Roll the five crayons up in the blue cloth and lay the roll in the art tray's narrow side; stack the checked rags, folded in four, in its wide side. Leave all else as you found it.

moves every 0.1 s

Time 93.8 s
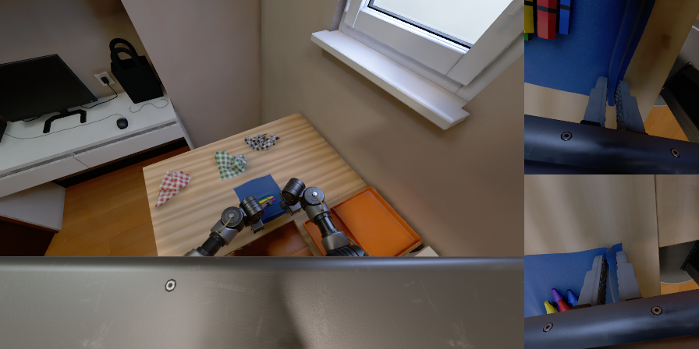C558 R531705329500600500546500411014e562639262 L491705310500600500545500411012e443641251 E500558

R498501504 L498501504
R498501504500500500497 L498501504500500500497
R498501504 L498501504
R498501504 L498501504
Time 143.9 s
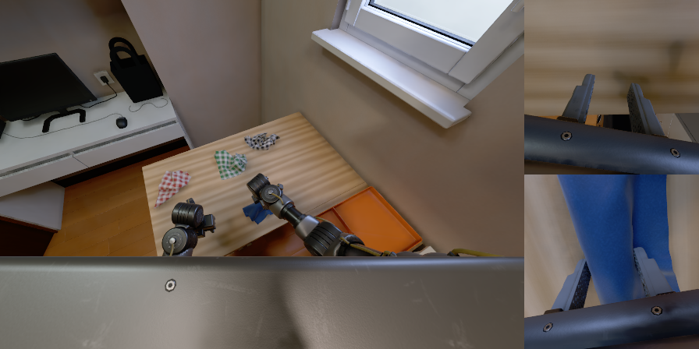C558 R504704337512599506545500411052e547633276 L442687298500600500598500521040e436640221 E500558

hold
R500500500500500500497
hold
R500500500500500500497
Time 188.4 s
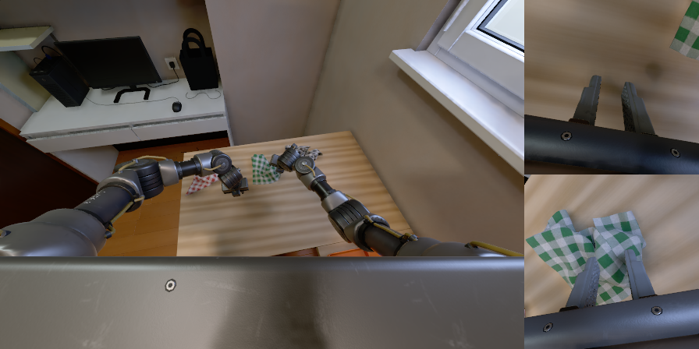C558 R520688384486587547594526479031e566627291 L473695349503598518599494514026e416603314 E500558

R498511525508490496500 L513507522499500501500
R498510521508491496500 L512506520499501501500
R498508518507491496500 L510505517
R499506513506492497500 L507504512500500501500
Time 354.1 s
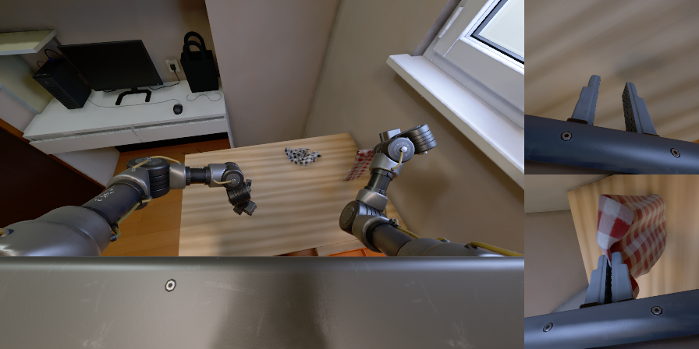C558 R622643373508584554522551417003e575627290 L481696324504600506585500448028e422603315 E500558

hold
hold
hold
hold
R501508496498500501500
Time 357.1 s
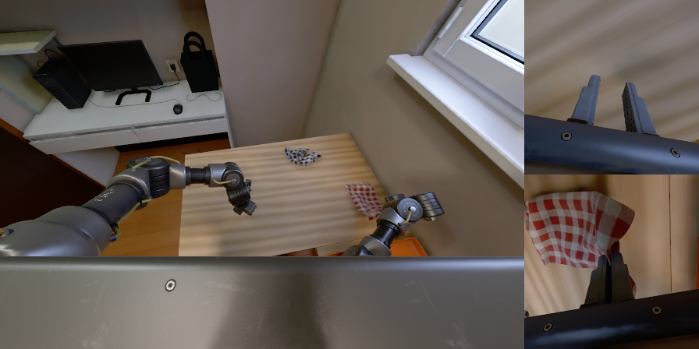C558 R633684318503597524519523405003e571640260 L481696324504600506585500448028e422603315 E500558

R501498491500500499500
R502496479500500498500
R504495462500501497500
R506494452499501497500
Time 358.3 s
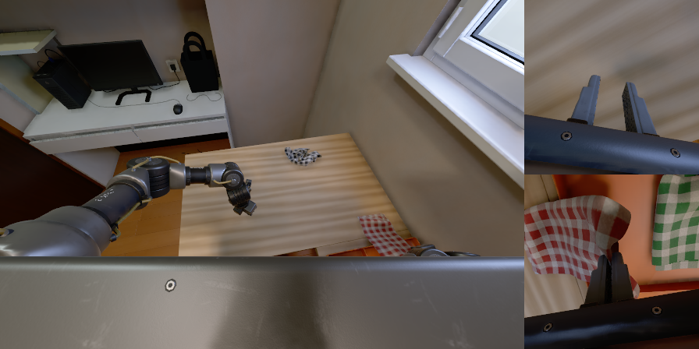C558 R640682267511598516520513403003e561642241 L481696324504600506585500448028e422603315 E500558

R507504455495501498500
R507503456496501498500
R508502455495500498500
R509501454495500499500
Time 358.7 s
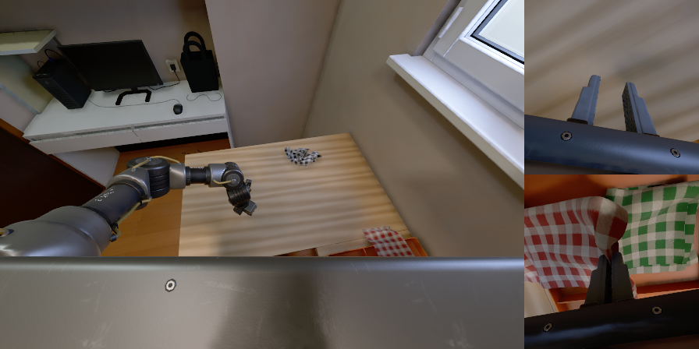C558 R643684251514598511519508402003e561642239 L481696324504600506585500448028e422603315 E500558

R509501451495500499500
R509501451495501499500
R508501455495501499500
R508500460495500499500
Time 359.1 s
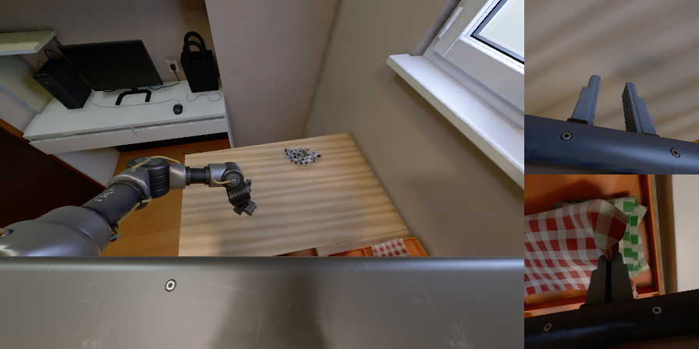C558 R646684230515599504519501402003e563642236 L481696324504600506585500448028e422603315 E500558

R505500470496500499500
R503500479
R502500489498501500500
hold
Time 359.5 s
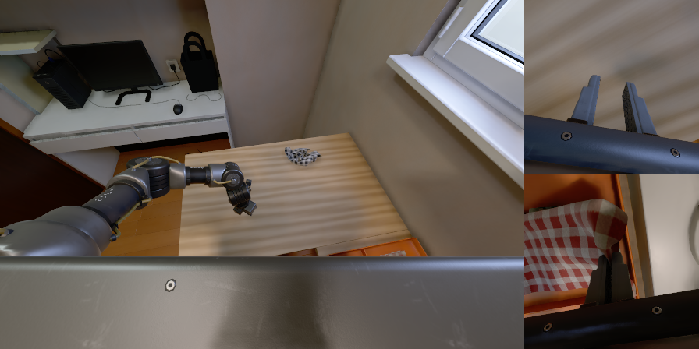C558 R648684222516599500518497402003e565642234 L481696324504600506585500448028e422603315 E500558

hold
hold
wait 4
R501495495498500499500
R502490489495500499500
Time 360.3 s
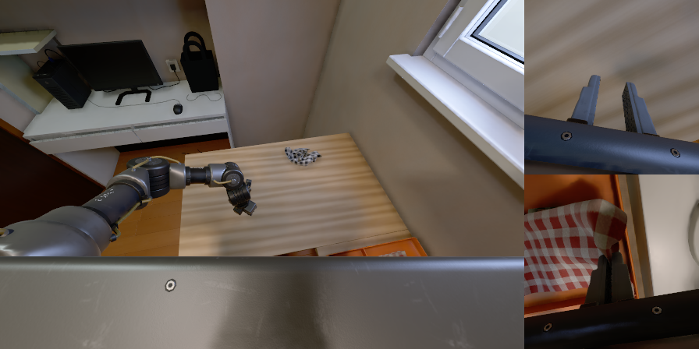C558 R648684222516599500518497402003e565642233 L481696324504600506585500448028e422603315 E500558

R503485482494500499500e502496466
R503482479493500499500e505494464
R504481479494501500500
R504483482494501500500
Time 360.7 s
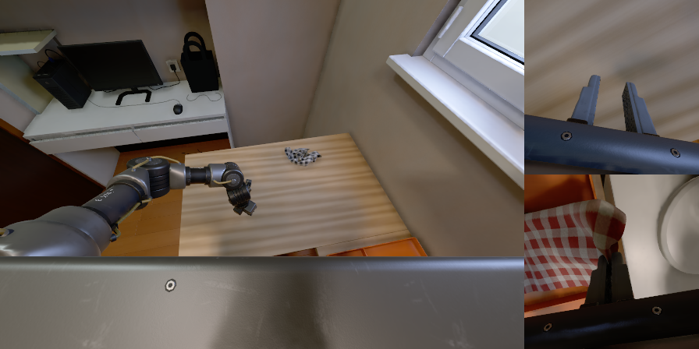C558 R649677214517598490518487402003e566640219 L481696324504600507585500448028e422603315 E500558

R502491490
R501497496
hold
hold
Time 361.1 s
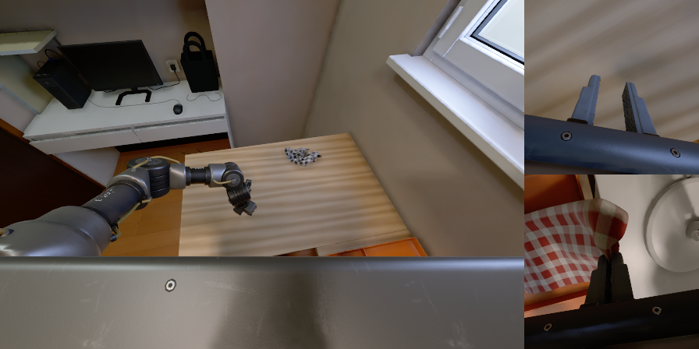C558 R650674211517598487517484403003e567639215 L481696324504600506585500448028e422603315 E500558

hold
hold
hold
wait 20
R501503493502500500500
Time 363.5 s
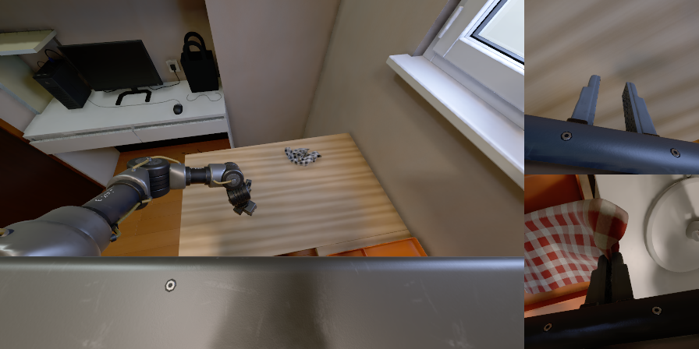C558 R650675211517598487517484403003e567639215 L481696324504600506585500448028e422603315 E500558

R502507486503499501500
R503510483504499502500
R503510484504500502500
R502507490
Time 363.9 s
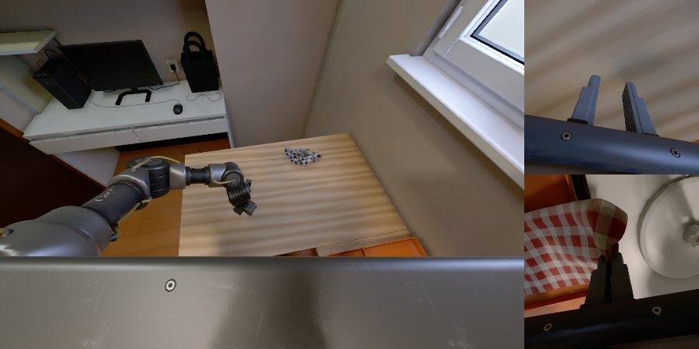C558 R651678205515599493518490402003e571641223 L481696324504600506585500448028e422603315 E500558

R500504496
R499503503500500500500
R497505509501500501500
R497507515
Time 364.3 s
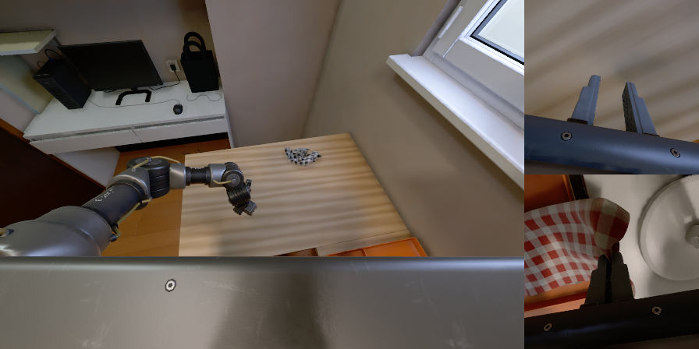C558 R651680206514599494518491402003e571641225 L481696324504600507585500448028e422603315 E500558

R496508519501500501500
R496506522
R495503523501499500500
R496500520
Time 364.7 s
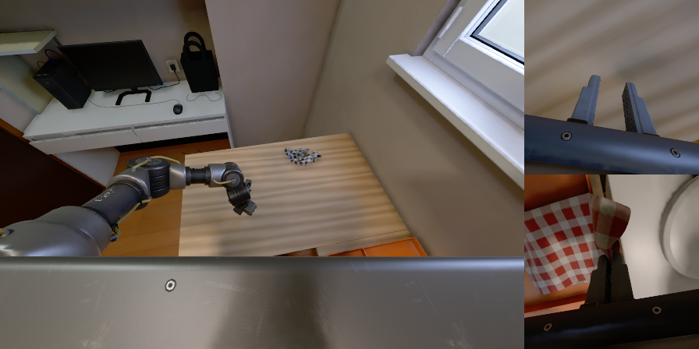C558 R649682214513599495519492402003e568641226 L481696324503600506585500448028e422603315 E500558

R497500516
R498500509
hold
hold
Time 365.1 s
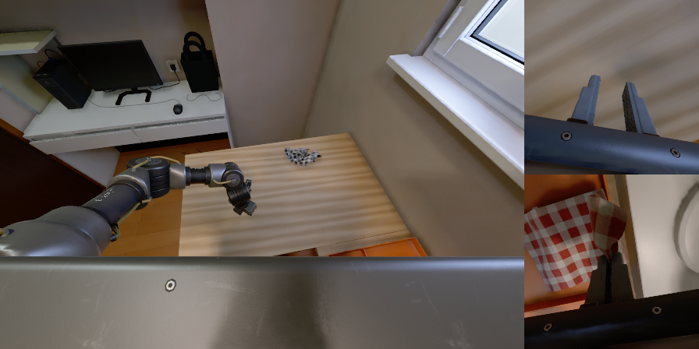C558 R648682219513599495519493402003e567641226 L481696324504600506585500448028e422603315 E500558

hold
R500500500
hold
hold
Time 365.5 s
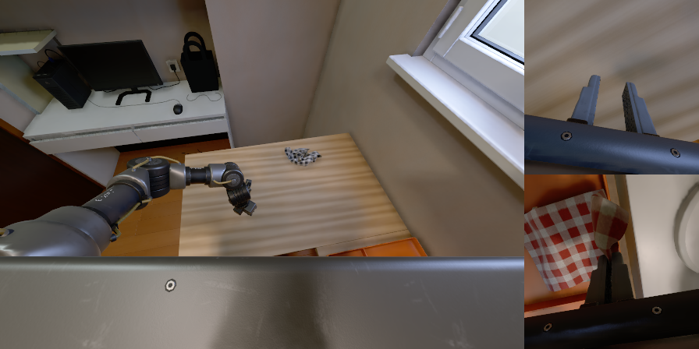C558 R648682219513599495519493402003e567641226 L481696324504600506585500448028e422603315 E500558

hold
hold
hold
R500499500
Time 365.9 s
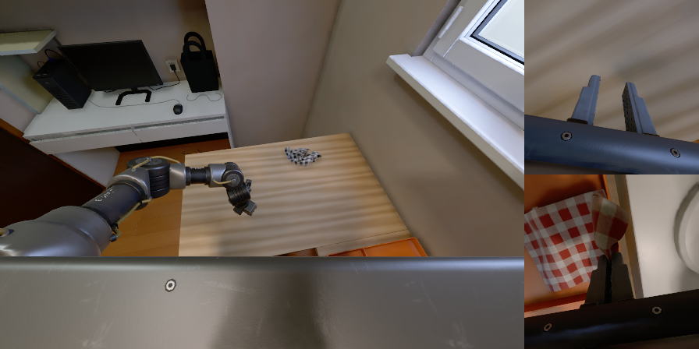C558 R648682219513599495519493402003e567641226 L481696324504600506585500448028e422603315 E500558

R499497504496501498500
R499494509493501495500
R497492515491500494500
R495492519492500494500
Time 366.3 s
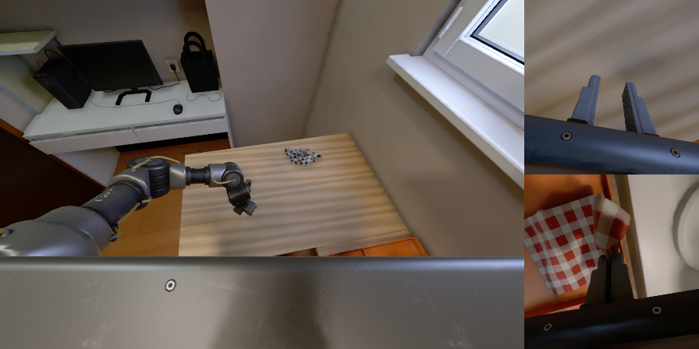C558 R648680223519597485517482403003e565639215 L481696324504600506585500448028e422603315 E500558

R494497520495500496500
R495501520
R496504520
R497505519
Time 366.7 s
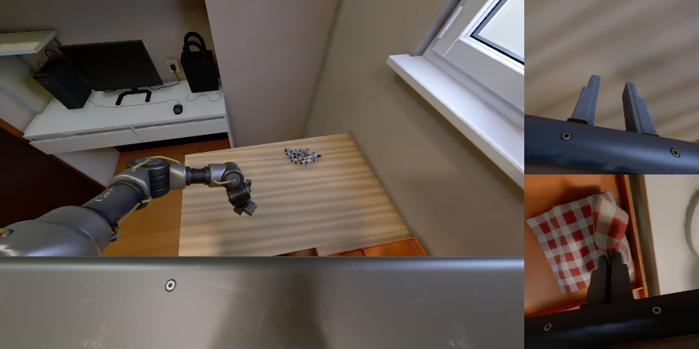C558 R645681231522596482517479404003e567636204 L481696324503600506585500448028e422603315 E500558

R497507518499500502500
R497510516498500503500
R497512514496501504500
R497514514496501505500
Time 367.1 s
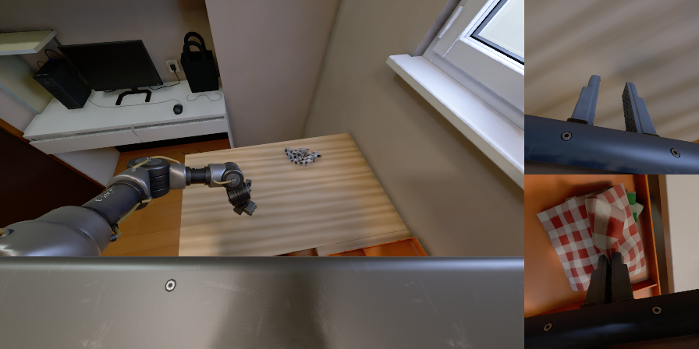C558 R644685238518596478517475405003e573635204 L481696324504600507585500448028e422603315 E500558

R498516513497501506500
R497517512499501507500
R498514509500501506500
R498511506500501505500
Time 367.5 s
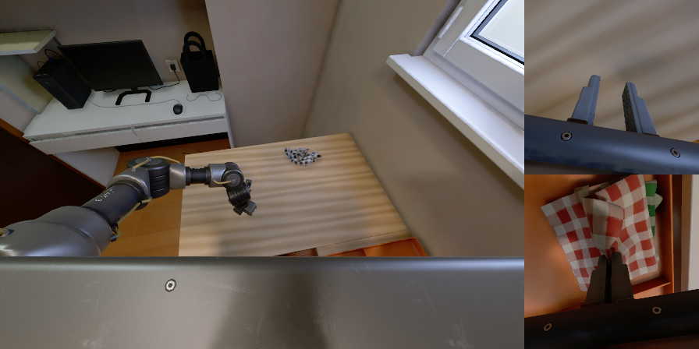C558 R644691242509597477518475405003e577637209 L481696324504600506585500448028e422603315 E500558

R499507503500500503500
hold
R500500500
hold
hold
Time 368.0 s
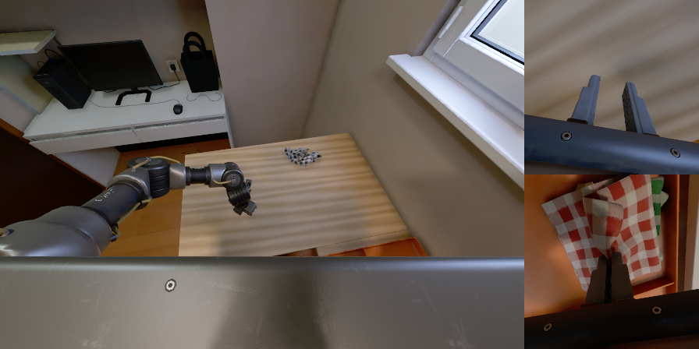C558 R643692243507597477518476405003e577637212 L481696324504600506585500448028e422603315 E500558

R500504501500500501500
R500509502
R499511503
R499510504500500501510
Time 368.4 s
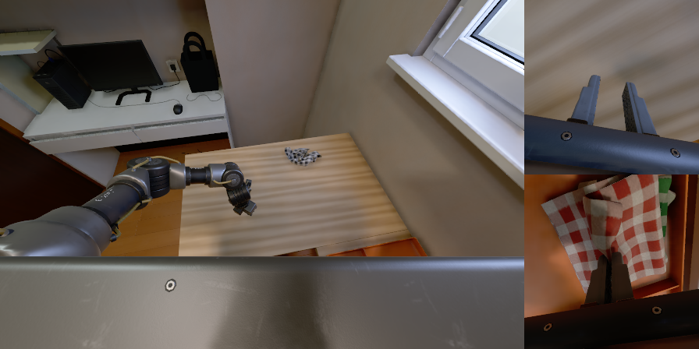C558 R643696243506597477519476405003e577638214 L481696324504600506585500448028e422603315 E500558

R499506505502500501500
R499502505505500501522
R499499505507500501500
R499498507508500502522
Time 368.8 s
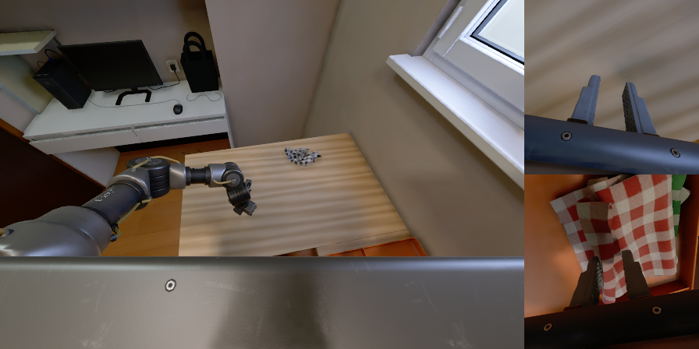C558 R643697246504599484519483403032e573640219 L481696324504600507585500448028e422603315 E500558

R498498508507500502500
R498499508506500501516
R498499508505500501500
R498499509505500501515
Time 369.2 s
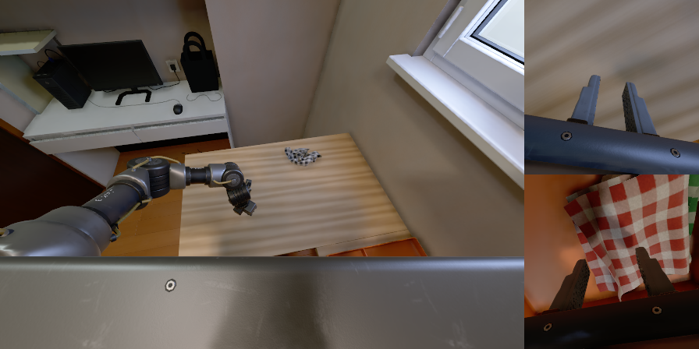C558 R642696249502600493519492402062e569641227 L481696324504600506585500448028e422603315 E500558

R498499508504500501500
R498499506503500501500
hold
R500500501501500500500
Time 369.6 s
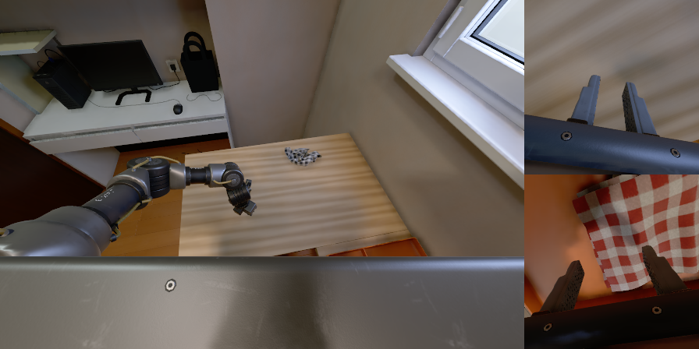C558 R642696251501600496519496402070e568642231 L481696324504600506585500448028e422603315 E500558

hold
hold
hold
R499489503501499497496
R498478506503497494500
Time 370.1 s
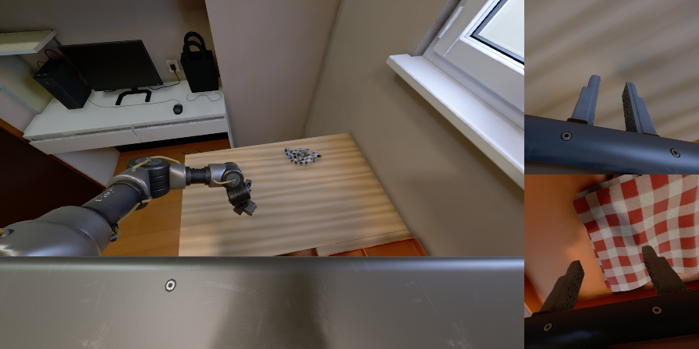C558 R642696251501600497519497402070e567642231 L481696324504600506585500448028e422603315 E500558

R496469510504495491496
R494468512504494491496
R494472515503491492500
R493479517502489495496
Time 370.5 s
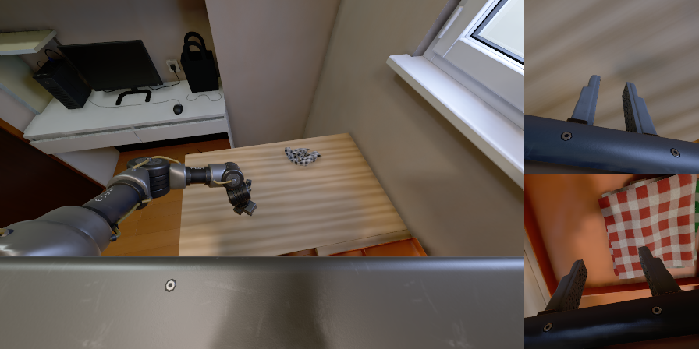C558 R640682256514599503528499404062e562641227 L481696324504600506585500448028e422603315 E500558

R492484521502488496500
R491486524502487496496
R490487527502487496500
R489487529502486496496
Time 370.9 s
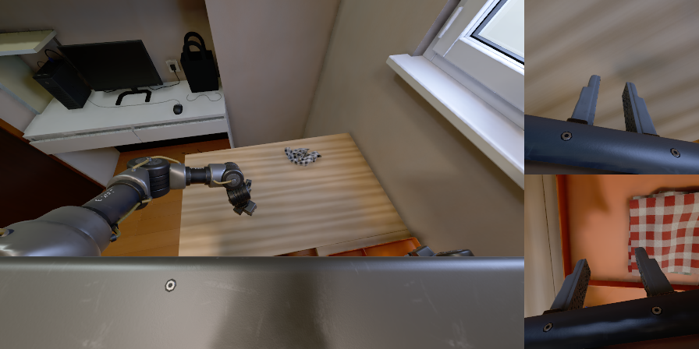C558 R636676266519598508545499411054e560641226 L481696324503600506585500448028e422603315 E500558

R488488531502486496500
R488489533502486496496
R489490533502487496500
R489491533502487496497
